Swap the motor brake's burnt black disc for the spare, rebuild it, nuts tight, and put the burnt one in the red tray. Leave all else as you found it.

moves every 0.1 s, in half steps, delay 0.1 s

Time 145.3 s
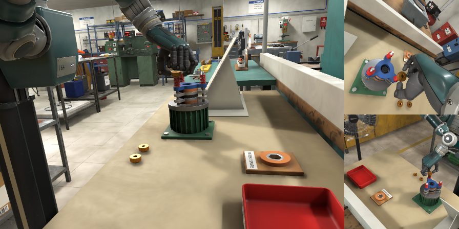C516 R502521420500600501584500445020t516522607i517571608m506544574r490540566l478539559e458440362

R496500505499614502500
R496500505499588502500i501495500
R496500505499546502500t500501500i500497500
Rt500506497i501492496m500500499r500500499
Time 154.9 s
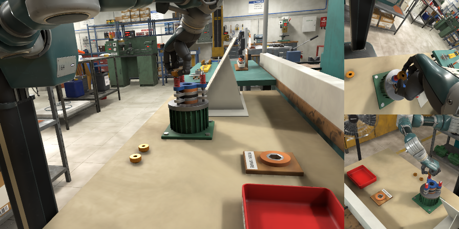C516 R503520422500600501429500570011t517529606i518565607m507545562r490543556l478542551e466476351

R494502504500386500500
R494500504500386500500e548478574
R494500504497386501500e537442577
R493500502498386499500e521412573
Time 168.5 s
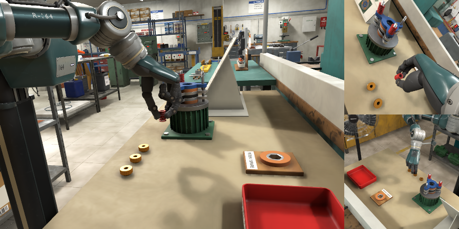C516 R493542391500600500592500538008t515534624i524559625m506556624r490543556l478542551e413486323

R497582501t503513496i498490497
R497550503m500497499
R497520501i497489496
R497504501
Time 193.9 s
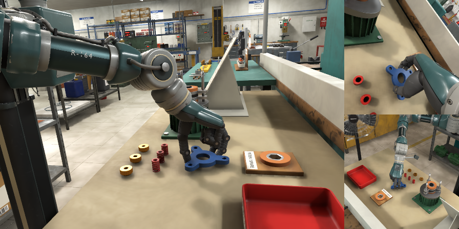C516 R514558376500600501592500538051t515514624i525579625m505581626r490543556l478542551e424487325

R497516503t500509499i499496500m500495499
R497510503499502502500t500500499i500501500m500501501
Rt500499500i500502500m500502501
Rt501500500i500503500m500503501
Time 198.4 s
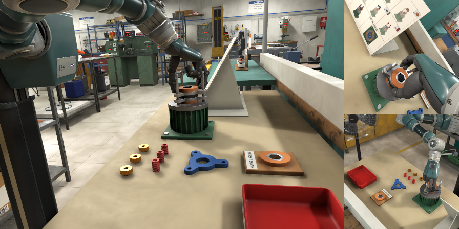C516 R510529430500600500592500538062t515508624i523585625m507585625r490540566l479539560e457472344

Rt500507500i500497500m500497500l500500499
Rt500515499i500494500m499495499r500501498l500500498
Rt501524496i499489499m499490498r500500497l501500497
Rr500500497
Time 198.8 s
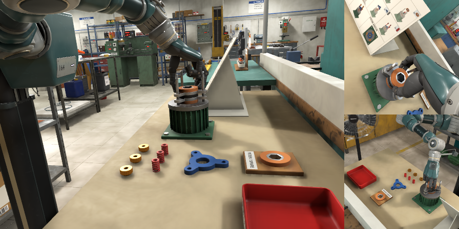C516 R510528430500600500592500538053t515513624i524580625m506582625r490540564l479539558e457472344

Rt501524496i499488499m500487498r500500497l501500497
Rr500500497
Rr500500497l500500498
Rr500500497l500500498
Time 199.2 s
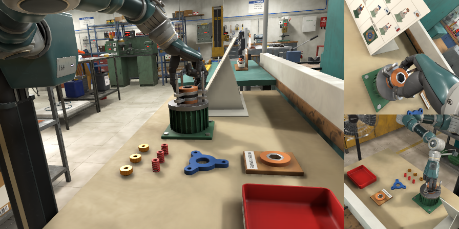C516 R510528430500600500592500538052t515513624i524579625m506581625r490540560l479539555e457472344

R497496501
R499480502r500501498l500501498
R499460504
R499446504
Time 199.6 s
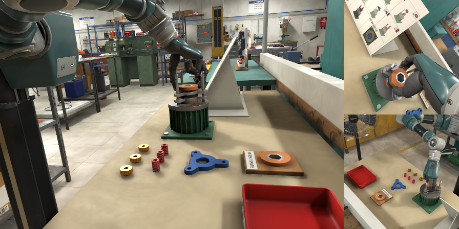C516 R510525430500600500592500538052t515513624i524579625m506581625r491541558l479540552e457470344

R499444502r499501499l500501499
R499444502
R498446499
R498454482r500501499l500501499
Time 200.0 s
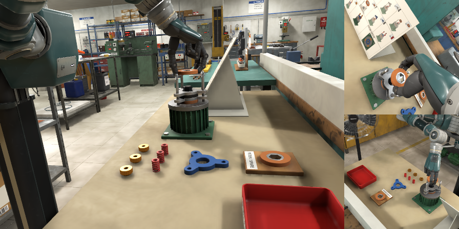C516 R510514430500600500592500538052t515513624i524579625m506581625r490541557l478541551e455466344

R500466458
R503484427e445510457
R506496406e433520451
R504502398e428528451
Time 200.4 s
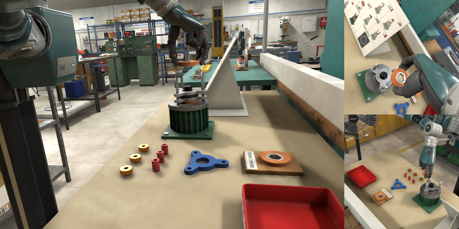C516 R511509417500600500592500538052t515513624i524579625m506581625r490542556l478542551e445467336

R505506396
R505508396
R504514398
R502532403
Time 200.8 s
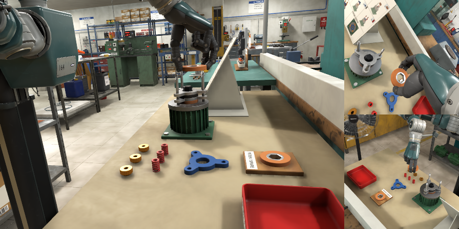C516 R512511395500600501592500539052t515513624i524579625m506581625r490542556l478542551e432474328

R503552414
R501574430
R501588449
R499598466498500499500e480518495
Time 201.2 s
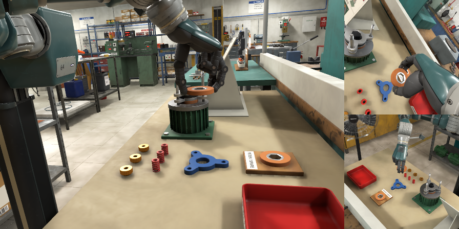C516 R514525379500600500592500539052t515513624i524579625m506581625r490542556l478542551e423481325

R498602480
R497592490
R495580496
R496550499
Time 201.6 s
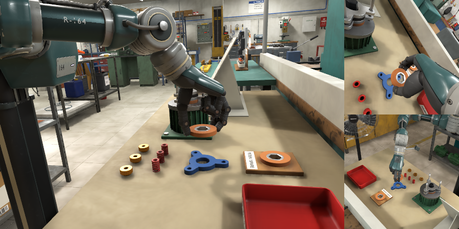C516 R514545376500600500592500539052t515513624i524579625m506581625r490542556l478542551e422484324

R497520501
R499502504t502524496r500501500
hold
hold
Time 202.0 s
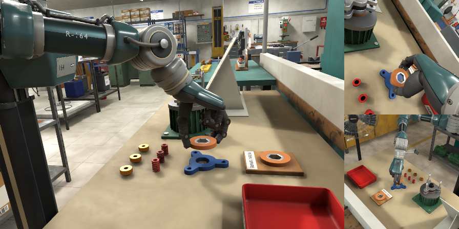C516 R514548376500600500592500538052t515513624i524579625m506581625r490543556l478542551e422485324

hold
R499514502
R499530502
R497540501
R497536503
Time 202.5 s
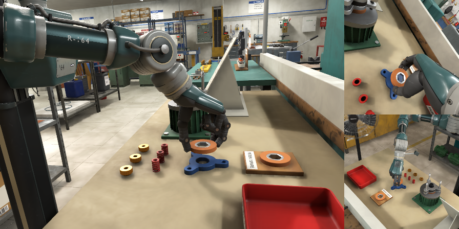C516 R514552376500600500592500538052t515513624i524579625m506581625r490543556l478542551e423486325

R497530503
R497522503t501518497i499491499m500491498
R499510502500502500500t500506500i500497500m500497500
Rt500499500i500501500m500501500
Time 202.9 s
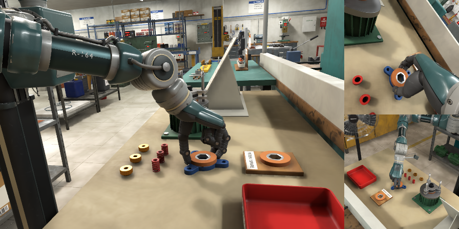C516 R514557376500600500592500538052t515513624i524579625m506581625r490543556l478542551e424487325

Rt500499500i500502500m500502500
Rt500499500i500502500m500502500
Rt500499500i500503500m500502500
Rt500495500i500506500m500505500r500499501l500499501
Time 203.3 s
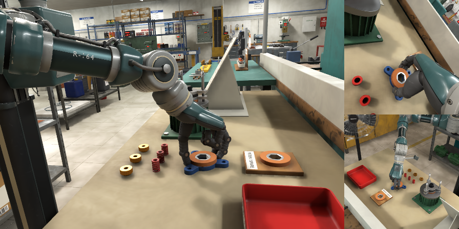C516 R514558376500600500593500538058t515510624i524582625m506584625r490543556l478542551e424487325

Rt500495500m500504500r500498504
Rm500502500l500499504
R497494503t500499500r500499507l501499503
R497468503t500501500l501499506
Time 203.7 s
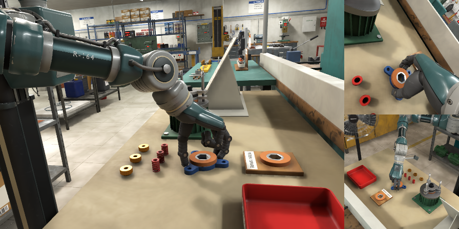C516 R514558376500600500593500538067t515505624i524587625m506587625r490541561l478540554e424487325

R499436502r500500504
R501410503r500500502l500499504
R501398504l500500502
R499392504r500500501e490478499
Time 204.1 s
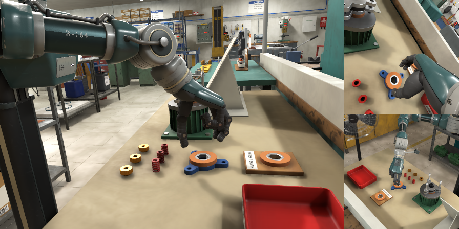C516 R514542376500600500593500538066t515506624i524587625m506587625r490540565l478539559e422485324

R500392506e497472501
R500396519
R497404537
R494420564
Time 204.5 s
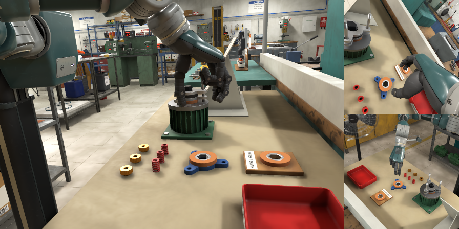C516 R514521379500600500593500538066t515506624i524587625m506587625r490540566l478539560e423479325

R493438585
R495460598
R493476604500498500500
R492488607e558470527
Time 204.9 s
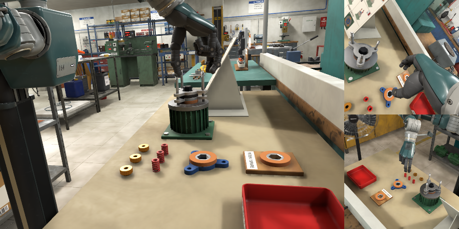C516 R512511398500600500592500538066t515506624i524587625m506587625r490540566l478539560e434474329

R492496607e564468535
R492498607e566470540
R492500605e567474545
R491502597e561478545
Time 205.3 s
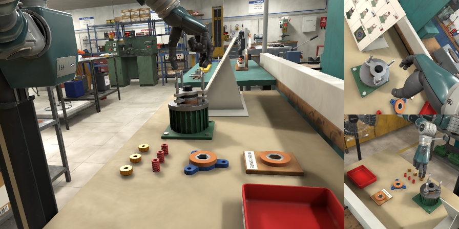C516 R511511419500600500592501539066t515506624i524587625m506587625r490540566l478539560e448467338

R493506580e551484541
R495506549
R497504520
hold
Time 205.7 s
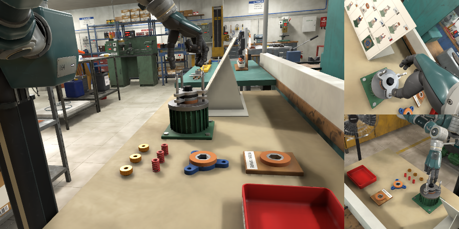C516 R510512431499600500592501539066t515506624i524587625m506587625r490540566l478539560e455464344

hold
hold
hold
R499528502
R497554501
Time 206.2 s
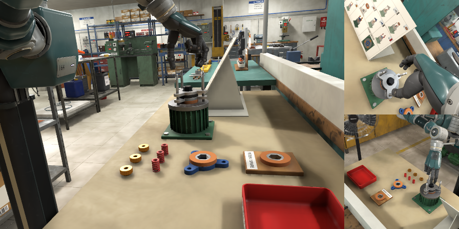C516 R510512430500600500592500539066t515506624i524587625m506587625r490540566l478539560e456465344

R497570501
R497566503
R497558503e505524498
R497546503e503520497
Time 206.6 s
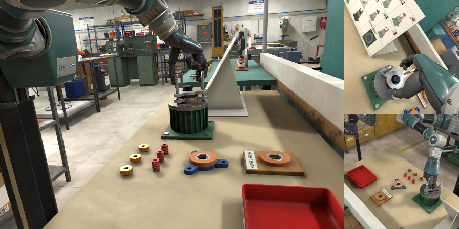C516 R510526430499600500592501538066t515506624i524587625m506587625r490540566l478539560e457472344

R499528502e501510498
hold
hold
Rt500503500i500497500m500497500
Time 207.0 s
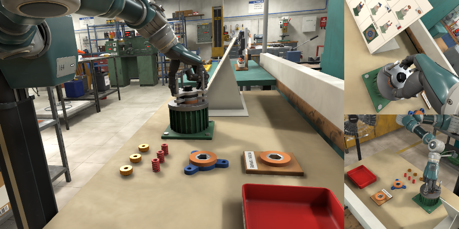C516 R510531430500600500592500538066t515506624i524587625m506587625r490540565l478539559e457473344

Rt500508500i500492500m500492500
Rt500512500i500489500m500496500
Rt500506500i500499500l500500499
Rt501517498i499496500m499492498r500501498l500500498
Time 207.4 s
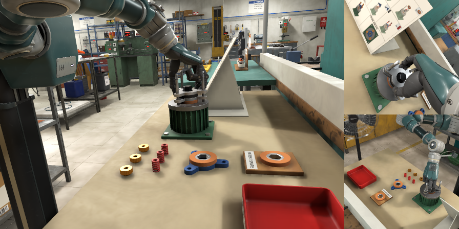C516 R510531430500600501592500538056t515512625i524581626m507584626r490540565l478539559e457473344

Rt502529494i498489498m499485496r500500497l501500497
Rt502531493i499487498m499485496
R499498502t503535491i499482497m499481496r500500497l501501498
Rr500500497l501500498
Rl500500498
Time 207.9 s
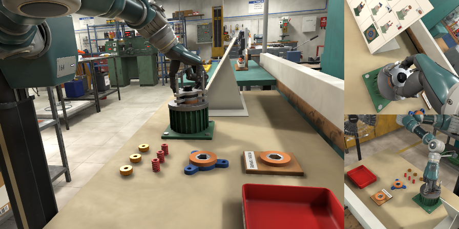C516 R510531430500600500592500539051t515514624i524579625m507582625r490540561l479540556e458473344

Rr500500497l500500498
R499494502
R499474502r499501497l500501498
R499452502
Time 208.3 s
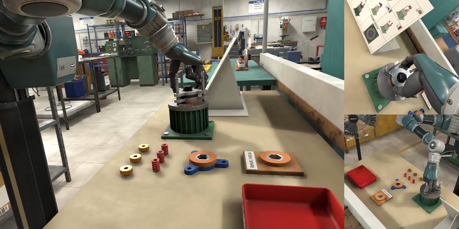C516 R510531430499600500592501539051t515514625i524579625m507581625r491540558l479540553e457472344

R499436502
R501432503r500501499l500501499
R501432503
R501436498
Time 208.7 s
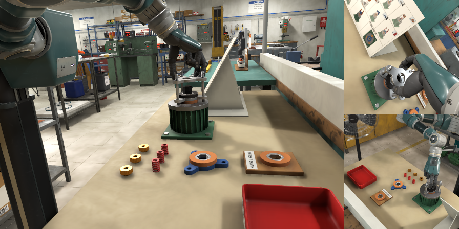C516 R510519430499600500592500539051t515513625i524579625m507581625r490541557l478541552e456467344

R500448481r500502499l500500499e477480488
R501462460
R501478430
R504492410
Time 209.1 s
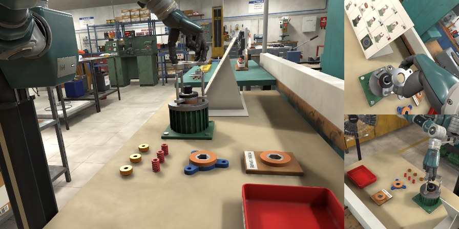C516 R510510425500600500592500539051t516514625i524579625m506581625r490543556l478542551e449466339

R504502399
R504506398e429530456
R504506398e427528459
R504510399e435528468
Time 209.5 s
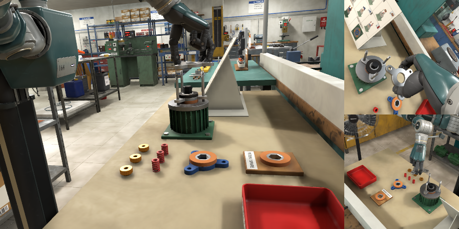C516 R512510403500600500592500539051t516514625i524579625m506581625r490543556l478542551e435472330

R502526405e438532472
R501546413
R501568430
R502584448
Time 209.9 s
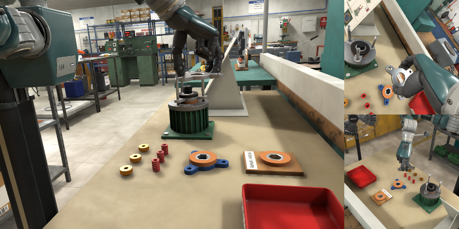C516 R513517384500600500592500539051t516514625i524579625m506581625r490543556l478542551e424479325

R499596466
R497598478
R496590488
R498576495
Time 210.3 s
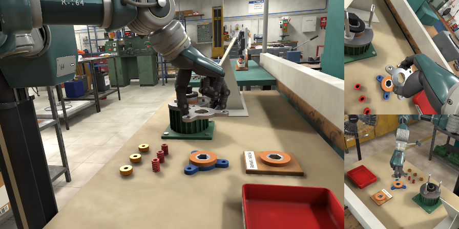C516 R514537377499600500592500539051t516514625i524579625m506581625r490543556l478542551e422484324

R497546501
R497518503
R499500504
Rt501535491
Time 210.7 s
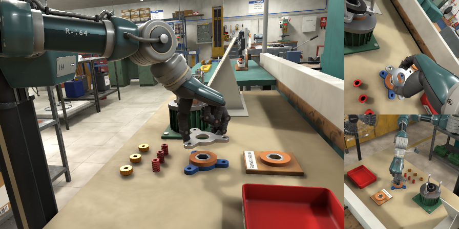C516 R514546376500600500592500539051t516514625i524579625m506581625r490543556l478542551e422485324

R499498502
hold
hold
R498500499
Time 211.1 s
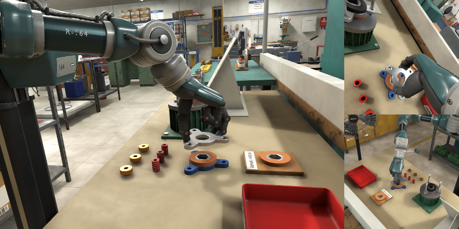C516 R514546376500600500592500539051t515514625i524579625m506581625r490543556l478542551e422485324

R500508500
R500526500
R497542501
R496544501
